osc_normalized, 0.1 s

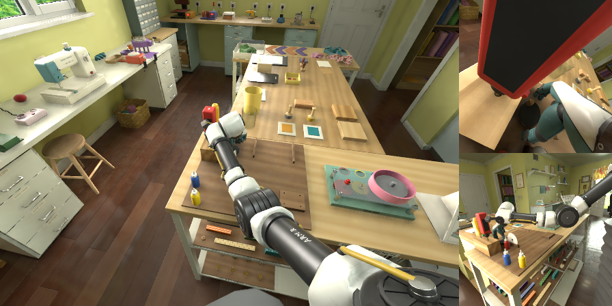R 670 -305 38, 0 0 -100, 83 -56 0, 76, tips 15 1 125, 24 92 126, 7 92 126, -10 40 66, -22 39 59. Base. Head -23 42. Camera 77 -36 617, 67 -29 -69, -39 -92 0

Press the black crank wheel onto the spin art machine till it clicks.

[0.001, -0.001, -0.023, 0.000, 0.000, 0.000, -0.58, 0.000, 0.000, 0.000, 0.000, 0.000, 0.000, 0.000, 0.000, 0.000, 0.000, 0.000, 0.000, 0.000, 0.000, 0.000, 0.000, 0.000, 0.000, 0.000, 0.000]
